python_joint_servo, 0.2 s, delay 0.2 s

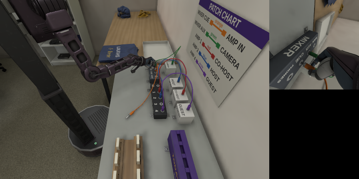R joints 1 13 5 88 1 -30 -63, 518 -328 84, 49 -71 -51, 77 62 -13, 2, tips 12 28 104, 13 49 105, 6 38 52, -8 36 47, -18 35 43. Torso joints 813. Base. Camera -52 -793 630, 43 54 -72, 75 -66 -4
arm.servo_j([0.018, 0.231, 0.095, 1.539, 0.016, -0.527, -1.094])
arm.gripper.move(0.002)
arm.move_thumb(0.012, 0.028, 0.104)
arm.move_index(0.013, 0.049, 0.105)
arm.move_middle(0.006, 0.038, 0.052)
arm.move_ring(-0.008, 0.036, 0.047)
arm.move_little(-0.018, 0.035, 0.043)
torso.move(0.813)
base.move(0.000, 0.000, 0.000)

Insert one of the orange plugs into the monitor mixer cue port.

arm.servo_j([0.017, 0.303, 0.088, 1.597, 0.197, -0.625, -1.049])
arm.gripper.move(0.006)
arm.move_thumb(0.012, 0.025, 0.104)
arm.move_index(0.013, 0.051, 0.105)
arm.move_middle(0.005, 0.038, 0.052)
arm.move_ring(-0.008, 0.036, 0.046)
